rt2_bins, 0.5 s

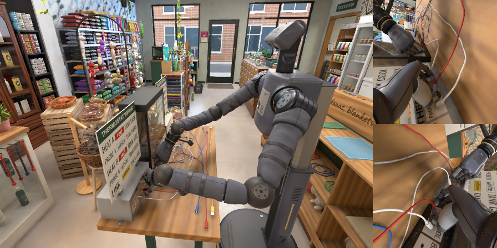R 627 123 926, 58 -11 -81, -3 99 -15, 1, tips 18 35 107, 19 57 108, 6 45 63, -10 43 56, -22 42 50. L 628 302 926, 60 5 -80, 0 100 6, 1, tips 18 -35 106, 18 -57 107, 7 -45 63, -10 -43 55, -22 -42 51. Base. Camera 388 901 1526, 10 -91 -41, -99 -11 0

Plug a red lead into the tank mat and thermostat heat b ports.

0 136 126 127 128 113 131 254 129 129 127 128 127 127 128 128 128 128 128 128 128 128 128 136 129 128 128 118 127 255 128 123 124 129 133 124 128 128 128 128 128 128 128 128 128 128 128 128
